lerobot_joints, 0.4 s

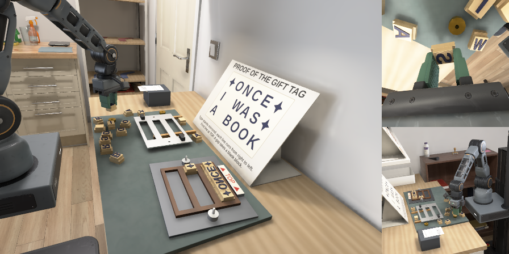R joints -38 13 118 0 49 85, 361 236 77, 0 0 -100, -73 -68 0, 27. Torso joints 458. Base. Camera 303 -653 421, 38 81 -45, 92 -39 8
{"j1.pos": -38.1, "j2.pos": 12.9, "j3.pos": 118.1, "j4.pos": -0.1, "j5.pos": 49.0, "j6.pos": 85.4, "grip.pos": 29, "t1.pos": 458.1, "forward.pos": 0.0, "left.pos": 0.0, "turn_left.pos": 0.0}

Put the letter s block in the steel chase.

{"j1.pos": -21.9, "j2.pos": 9.5, "j3.pos": 121.4, "j4.pos": 0.0, "j5.pos": 49.6, "j6.pos": 40.3, "grip.pos": 19, "t1.pos": 458.1, "forward.pos": 0.2, "left.pos": 0.0, "turn_left.pos": 0.0}
